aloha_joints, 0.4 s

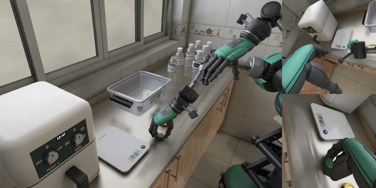R joints 119 20 -104 73 70 -61 60, 718 -41 18, 0 -1 -100, 100 2 0, 23, tips 16 28 124, 21 64 125, 4 67 125, -12 61 122, -28 63 109. L joints 146 27 -83 86 89 -97 59, 559 46 327, 0 0 -100, -100 0 0, 96, tips 15 12 123, 21 -106 124, 4 -106 125, -13 -107 122, -28 -104 102. Torso joints 98. Camera 912 589 604, -14 -86 -50, -99 16 1
[2.541, 0.465, -1.442, 1.504, 1.546, -1.692, 1.038, 1.00, 0.015, 0.012, 0.123, 0.021, -0.106, 0.124, 0.004, -0.106, 0.125, -0.013, -0.107, 0.122, -0.028, -0.104, 0.102, 2.076, 0.343, -1.818, 1.272, 1.214, -1.064, 1.056, 0.24, 0.016, 0.028, 0.124, 0.021, 0.064, 0.125, 0.004, 0.067, 0.125, -0.012, 0.061, 0.122, -0.028, 0.063, 0.109, 0.098]

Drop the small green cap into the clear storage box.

[2.541, 0.465, -1.442, 1.505, 1.547, -1.692, 1.039, 1.00, 0.015, 0.012, 0.123, 0.021, -0.106, 0.124, 0.004, -0.106, 0.125, -0.013, -0.107, 0.122, -0.028, -0.104, 0.102, 2.089, 0.356, -1.808, 1.280, 1.224, -1.077, 1.043, 0.09, 0.015, 0.035, 0.121, 0.021, 0.060, 0.124, 0.004, 0.062, 0.123, -0.012, 0.062, 0.122, -0.028, 0.062, 0.109, 0.098]
